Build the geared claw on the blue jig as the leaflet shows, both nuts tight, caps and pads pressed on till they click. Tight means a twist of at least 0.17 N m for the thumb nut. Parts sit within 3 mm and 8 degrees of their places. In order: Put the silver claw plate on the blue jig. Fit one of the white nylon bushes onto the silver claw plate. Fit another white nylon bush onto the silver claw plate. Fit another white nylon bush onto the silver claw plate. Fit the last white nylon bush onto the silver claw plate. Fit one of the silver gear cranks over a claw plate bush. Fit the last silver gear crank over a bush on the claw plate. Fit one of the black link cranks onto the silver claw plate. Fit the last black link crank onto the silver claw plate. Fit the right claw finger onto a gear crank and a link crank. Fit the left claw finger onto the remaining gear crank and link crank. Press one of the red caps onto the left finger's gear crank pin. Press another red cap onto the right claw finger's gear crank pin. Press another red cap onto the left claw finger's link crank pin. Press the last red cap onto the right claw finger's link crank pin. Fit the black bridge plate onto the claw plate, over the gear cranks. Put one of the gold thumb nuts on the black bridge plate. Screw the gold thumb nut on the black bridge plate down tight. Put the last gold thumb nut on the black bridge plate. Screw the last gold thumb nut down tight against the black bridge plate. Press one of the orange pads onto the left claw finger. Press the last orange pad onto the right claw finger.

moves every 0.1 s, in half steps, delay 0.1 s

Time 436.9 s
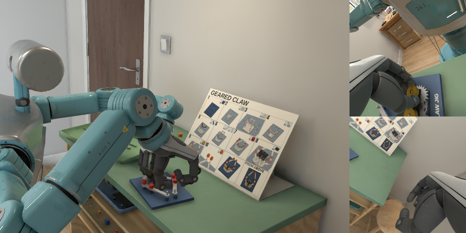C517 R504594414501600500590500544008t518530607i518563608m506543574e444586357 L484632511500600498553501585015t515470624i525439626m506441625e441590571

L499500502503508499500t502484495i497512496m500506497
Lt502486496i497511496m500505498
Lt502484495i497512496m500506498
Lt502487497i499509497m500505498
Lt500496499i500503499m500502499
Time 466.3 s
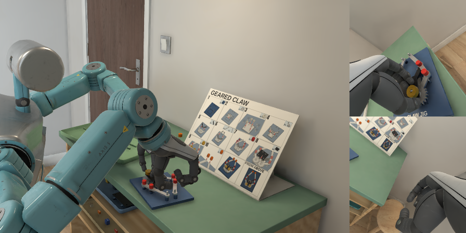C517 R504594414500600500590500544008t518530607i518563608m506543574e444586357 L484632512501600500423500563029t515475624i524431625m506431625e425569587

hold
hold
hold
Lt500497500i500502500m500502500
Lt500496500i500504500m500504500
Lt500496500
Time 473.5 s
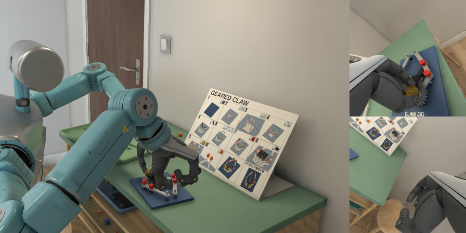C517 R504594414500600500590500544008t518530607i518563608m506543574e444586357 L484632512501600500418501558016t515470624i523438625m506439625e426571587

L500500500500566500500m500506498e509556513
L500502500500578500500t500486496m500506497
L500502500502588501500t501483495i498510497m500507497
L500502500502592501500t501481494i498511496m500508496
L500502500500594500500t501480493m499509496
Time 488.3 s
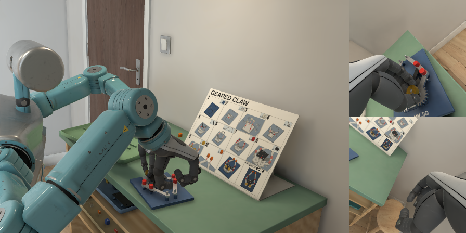C517 R504594414500600500590500544008t518530607i518563608m506543574e444586357 L484633512501600500436501577014t517469624i525439625m507440624e426574588

hold
Lt500472489m499512495
hold
hold
L500502500502508501500
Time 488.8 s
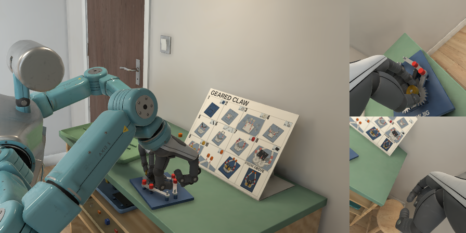C517 R504594414500600500590500544008t518530607i518563608m506543574e444586357 L484633512501600499439501579014t517469624i525439625m506440625e426576589

L500502500502514501500
L500502500500518500500
L500502500500518500500
L498502499500518500500t499473489
L498502499499516502500
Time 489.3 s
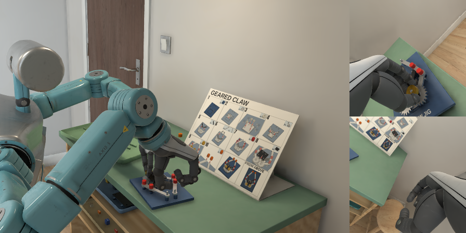C517 R504594414500600500590500544008t518530607i518563608m506543574e444586357 L484633512501600500450501586014t517469624i525439625m506440625e427578589

L498502499499516502500
L498502499500518500500e505504496
L498500499500518500500
L498500499502518501500
L500502500500518500500
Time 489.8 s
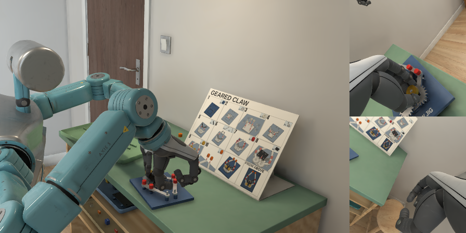C517 R504594414500600500590500544008t518530607i518563608m506543574e444587357 L484633512501600499463501593014t517469624i525439625m506440625e428581588

L498502499500516500500
L498500499500510500500t498473489m500511495
hold
hold
L500502500500508500500
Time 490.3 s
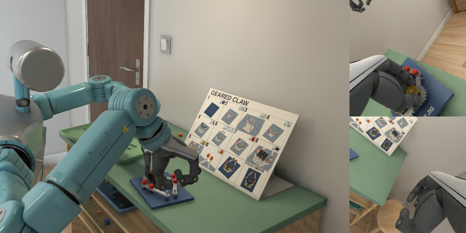C517 R504594414500600500590500544008t518530607i518563608m506543574e444586357 L484633512501600499471501596014t516469624i525439625m506440625e430583587

L500502500500516500500
L498502499500518500500
L498502499500518500500
L498500499502518501500
L498500499502518501500
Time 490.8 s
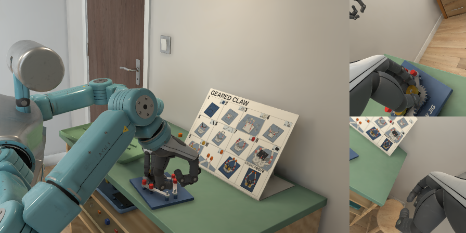C517 R504594414500600500590500544008t518530607i518563608m506543574e444586357 L484633512501600499484501599014t516469624i525439625m506440625e431585586

L498502499500518500500t497473489
L498502499500518500500
L498500499500518500500
L498500499500518500500
L498502499500518500500
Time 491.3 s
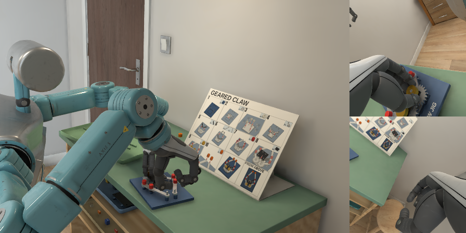C517 R504594414500600500590500544008t518530607i518563608m506543574e444586357 L484633512500600499499501600014t516469624i525439625m506440625e433587584

L498502499502516501500
L498500499502510501500
hold
L498502499500502500500
hold
hold
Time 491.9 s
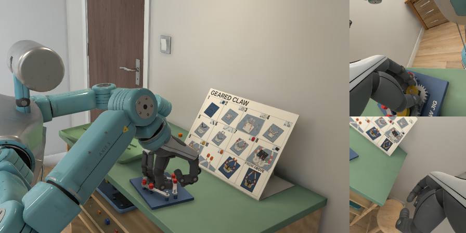C517 R504594414500600500590500544008t518530607i518563608m506543574e444586357 L484633512500600499508501600014t516469624i525439625m506440625e435589582

L498500499500508500500t496473489
L498500499500514500500
L498502499500516500500e507496488
L498502499500516500500
L498500499502516501500
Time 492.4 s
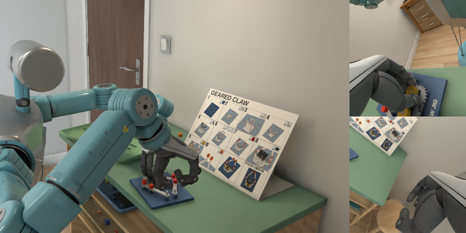C517 R504594414500600500590500544008t518530607i518563608m506543574e444586357 L484633512500600499516501599014t516469624i525439625m506440625e436589580

L498502499502516501500
L498502499500516500500
L498500499500516500500
L498502499500516500500
L498502499501516498500
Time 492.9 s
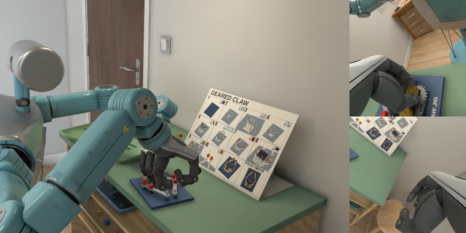C517 R504594414500600500590500544008t518530607i518563608m506543574e444586357 L484633512500600499529501596014t516469624i525439625m506440625e438589577

L498500499501516498500t495473489i496516494
L498500499502516501500
hold
L498502499500506500500
hold
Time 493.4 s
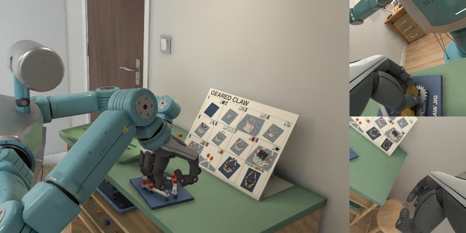C517 R504594414500600500590500544008t518530607i518563608m506543574e444586357 L484633512500600499538501592015t516469624i523439625m506440625e440590574

Lt494472488
hold
L500500500t496485496i499508498m500506498
Lt501500500i500499500m500501500
Lt500501500m500499500
Lt500501500i500498500m500498500
Lt499501500i500498500m500498500
Lt499502500i500497500m500497500
Lt498505500i500494500m500494500
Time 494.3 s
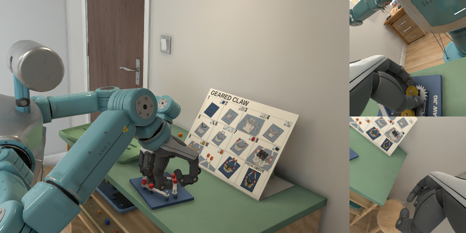C517 R504594414500600500590500544008t518530607i518563608m506543574e444586357 L484633512500600499540501592021t517472625i523437626m505437625e440590574

Lm501495500
Lt499503500
Lt499500500
L500492500
L500476500
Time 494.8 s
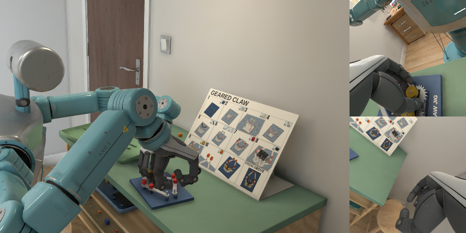C517 R504594414500600500590500544008t518530607i518563608m506543574e444586357 L484633512500600499540501592030t515476625i523431626m506431625e440590574

L500468500
L500474500500498500500
L500484500498498499500
hold
hold
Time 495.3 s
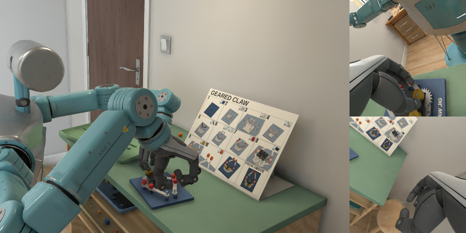C517 R504594414500600500590500544008t518530607i518563608m506543574e444586357 L484627512501600498539501592030t515476625i523431626m506431625e440588574

L500500500
hold
L500500500500498500500
L500506500502486501500
L500514500503474502500e492494516
L500516500503468502500e485494524
L500514500500466500500e482494529
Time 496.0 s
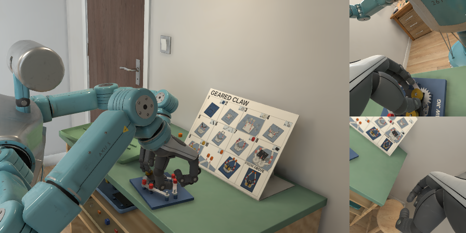C517 R504594414500600500590500544008t518530607i518563608m506543574e444586357 L484628512500600500527500596030t515476625i523431626m506431625e438587576

L500514500499466502500
L502512501500464500500
L500510500500464500500
L500508500498466499500
L500508500498466499500
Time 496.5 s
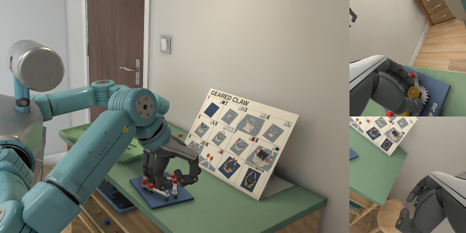C517 R504594414500600500590500544008t518530607i518563608m506543574e444586357 L484631512499600500495500600030t515476625i523431626m506431625e434586583

L500506500500468500500
L498502499500480500500
L500500500500492500500
hold
L500500500
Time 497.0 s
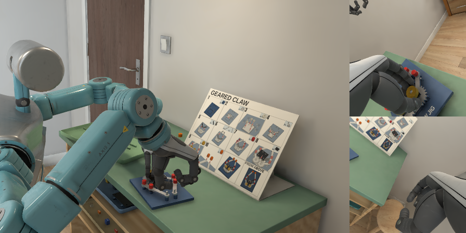C517 R504594414500600500590500544008t518530607i518563608m506543574e444586357 L484632512500600500477500597030t515476625i523431626m506431625e431584586

hold
Lt500494500i500506500m500505500
hold
Lt500494500i500506500m500505500
Lt500500499i500506500m500505500
Li500506500m500505500
Lt500497499i500502499m500500499
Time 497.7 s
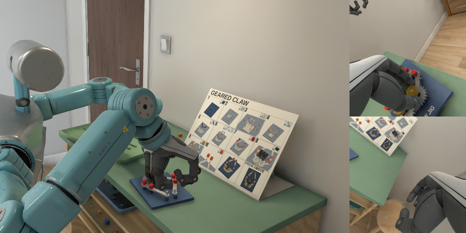C517 R504594414500600500590500544008t518530607i518563608m506543574e444586357 L484632512500600500477500597020t515472625i524437626m506437625e431584586

Lt501484497i499505498m500504498
Lt503473492i498510496m499508496
Lt504468488i498515494m499513494
Lt504470488
L500500500500504500500t504473490m500512495
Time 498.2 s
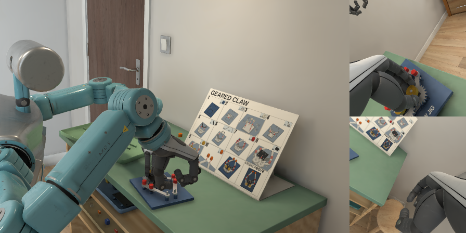C517 R504594414500600500590500544008t518530607i518563608m506543574e444586357 L484632512500600500477500597016t514469624i524438626m506439625e431584586

L500502500500510500500t503479493i497512496m500509496
L500502500500514500500
L500502500500516500500t503478493
L500502500500518500500e508502491
L500502500500518500500t503477492i498513496
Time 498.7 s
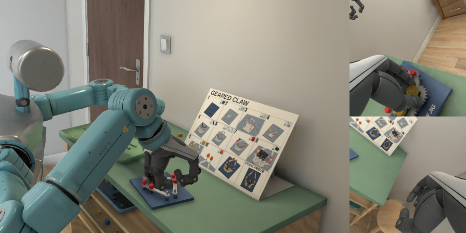C517 R504594414500600500590500544008t518530607i518563608m506543574e444586357 L484633512500600500486500599015t515469624i524438626m506439624e432586585

L498502499500516500500t502474490i498515494m499510496
L497502501500516500500t502472488i497517493m499511495
L497502501500518500500t502470488i497518493
L498502499500518500500
L498502499500518500500t501471488
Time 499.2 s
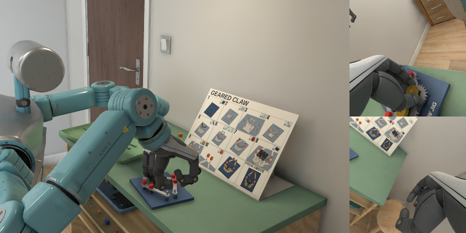C517 R504594414500600500590500544008t518530607i518563608m506543574e444587357 L484633512500600499501501600014t517469624i524438626m506440624e434587583

L500500500500518500500
L498500499500514500500
hold
hold
Lt499478492i496513495m500508496
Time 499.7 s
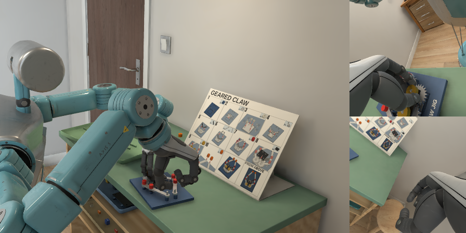C517 R504594414500600500590500544008t518530607i518563608m506543574e444587357 L484633512500600499513501599013t518468624i525439625m505440624e436589580

Lt499493498i499504499m500503499
Lt500501500i500499500m500499500
L500500500502500501500t500501500i501499500
L500500500t500501500i500498500m500498500
Lt500501500i500498500m500498500
Lt499505500i500494500m500494500
Lt498506500i499495500m501492501
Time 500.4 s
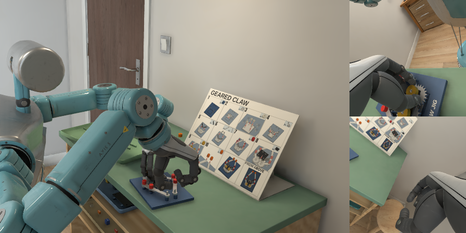C517 R504594414500600500590500544008t518530607i518563608m506543574e444587357 L484633512499600500513500599019t518471625i526436626m505438624e436588580

Lt497504500
Lm501497501
L500498500
L500486500i499500500m501500500
L500474500
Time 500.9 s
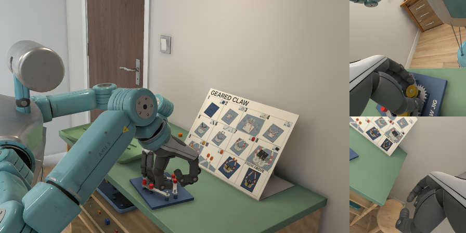C517 R504594414500600500590500544008t518530607i518563608m506543574e444587357 L484633512500600500513500599030t515476625i525431626m506431625e436588580

L500470500498500499500
L500476500
L502486501
Le498490499
hold
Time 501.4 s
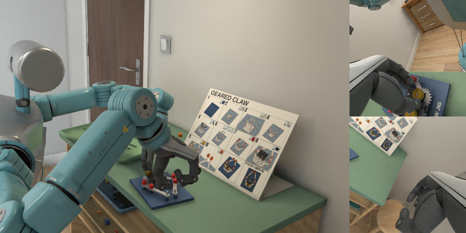C517 R504594414500600500590500544008t518530607i518563608m506543574e444587357 L484627512500600499513501599030t515476625i524431626m507431625e436586580

hold
hold
B500502496
B501509483
B503519466
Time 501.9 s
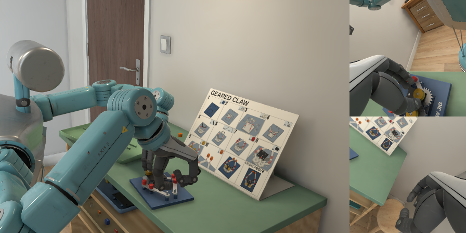C517 R503594413500600500590500543008t518530607i518563608m506543574e443587357 L484627511500600499514501599030t515476625i524431626m507431625e436585580

L499500502 B505527451
B506533440
B507535435
B507535435
B506532441
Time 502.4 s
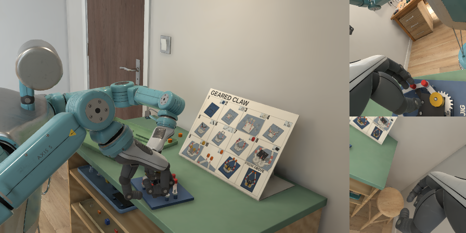C517 R489594402501600500597499526008t518530607i518563608m506543574e419587358 L488627502500600499532501595030t515476625i524431626m507431625e454585578

B504526452
B503517467
B502508485
hold
hold
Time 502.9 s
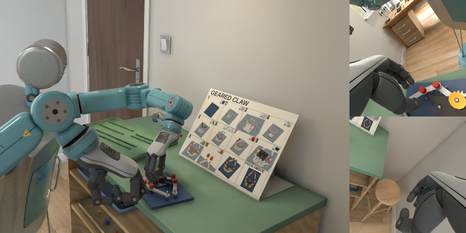C517 R476594395501600500599499510008t518530607i518563608m506543574e400587362 L491627494500600499546501589030t515476625i524431626m507431625e468585574

hold
hold
hold
L502492519500494500500t500498500i500501500m500501500
L503482540500488500500
L508482565500482500500
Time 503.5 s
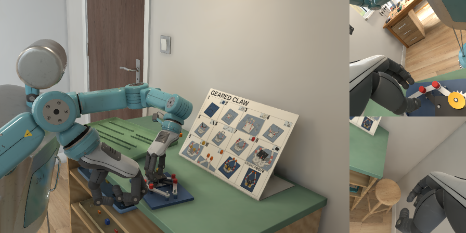C517 R476594395500600500599500511008t518530607i518563608m506543574e400587362 L491626495500600500544501590030t515476625i524431626m507431625e468585575

L510488584500476500500e470492577
L511494599500472500500e460494587
L511496605500472500500e454498586
L510498609502472500500e449504583
L510500609502470502500e446506576
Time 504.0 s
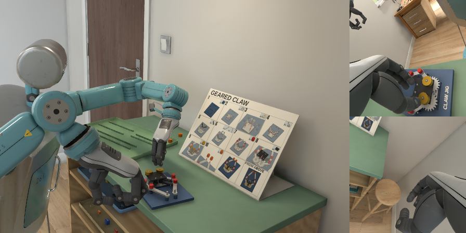C517 R476594395500600500599500511008t518530607i518563608m506543574e400586362 L493623514500600499527501596027t515474625i524432626m507432625e459584596

L512500609500470502500e443504569
L512500609500470500500
L510500609502470500500
L512500609502470500500
L512500609502472500500
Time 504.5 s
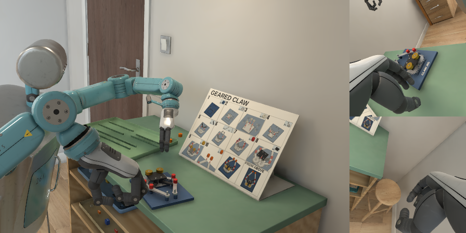C517 R476594395500600500599500511008t518530607i518563608m506543574e400587362 L496623546500600499497501600027t515474625i524432626m507432625e444586614

L512500609502472500500
L513500607500470500500e450504532
L511500607500470500500e451502528
L510500609502470500500
L512502609502470500500
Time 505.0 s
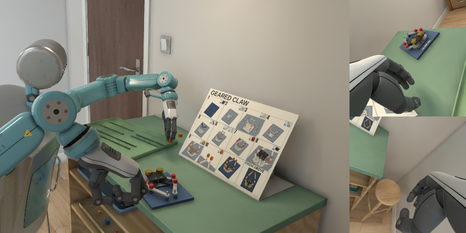C517 R476594395501600500599499511008t518530607i518563608m506543574e400587362 L499623575500600499471501596027t515474625i524432626m507432625e430588623

L513506607502470500500
L511508605502472500500
L511516597500474500500
L508524582500476500500
L506532555502482498500
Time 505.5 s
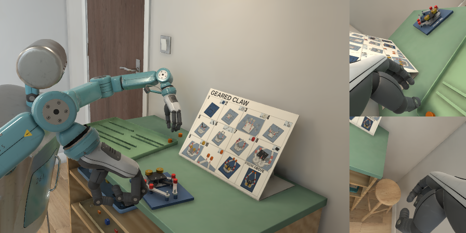C517 R476594395500600500599500511008t518530607i518563608m506543574e400586362 L502625602500600499447500585027t515474625i524432626m507432625e423590627

L502534527502488498500
L500522508
hold
hold
L500500500
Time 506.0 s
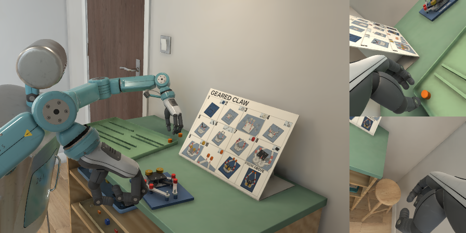C517 R476594395500600500599500511008t518530607i518563608m506543574e400586362 L503631610500600500439500579027t515474625i524432626m507432625e421592628

hold
L497508497
L492522492
L488534491
L491540496
L496538499
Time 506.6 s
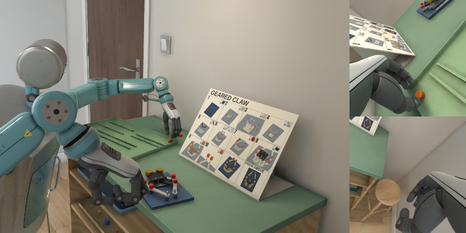C517 R476594395500600500599500511008t518530607i518563608m506543574e400586362 L501636609500600500439500579027t515474625i524432626m507432625e419593628

L500530500
L500520500
hold
hold
Lm500496502
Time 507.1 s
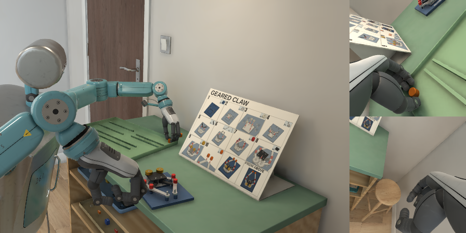C517 R476594395501600500599499511008t518530607i518563608m506543574e400586362 L501640609501600500439501579025t515474625i524432626m507435624e418594629

Lm500495502
Lm500494503
L500506500
L500502500m500493503
hold
Lm499493502
hold
L502500498
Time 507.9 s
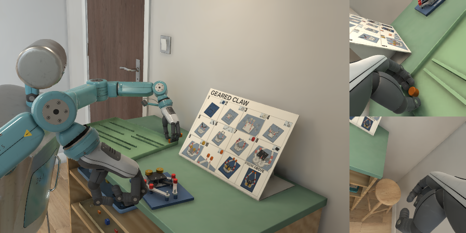C517 R476594395500600500599500511008t518530607i518563608m506543574e400587362 L501640609501600500439501579027t515474625i524432626m506432626e418594629

L502488500
L502470500m500497500
L500454500m501501499e504486499
L500446500m501504499e502482498
L500454500498500500500m501504499
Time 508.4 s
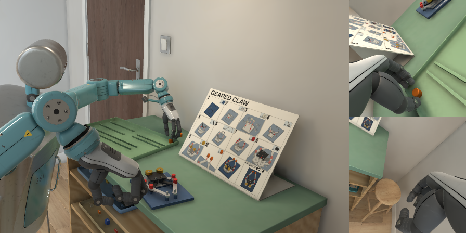C517 R476594395500600500599500511008t518530607i518563608m506543574e400586362 L501636609500600500439500579029t515474625i524432626m506428627e419593629

L500466500498500498500m500503499
L500480500
hold
hold
hold
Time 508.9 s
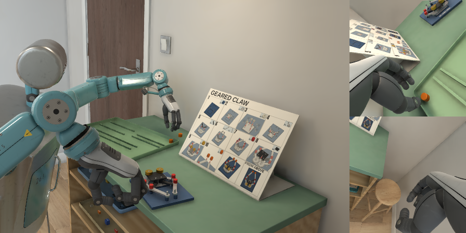C517 R476594395500600500599500511008t518530607i518563608m506543574e400587362 L501627609502600499439501579027t515474625i524432626m506432625e419591629

Lt500501500i500498500m500501500
Lt499509502i499489502m499507496
Lt499522502i496476502m499521477
Lt500532499i496468499m499523461
Lt500529497i493475496m502513460
Li495486496m502504473
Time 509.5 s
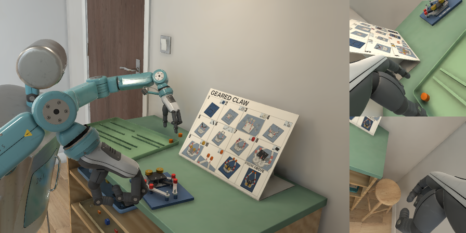C517 R476594395500600500599500511008t518530607i518563608m506543574e400587362 L501627609502600499439501579055t515500626i520403627m506455594e419591629

Lt500508498m500500488
Lm500501495
hold
L500500498500502498500t500495501i499505501m500500499
L501500496504504493500t500489501i499511501
L501502494509506486500t500488501i499513501
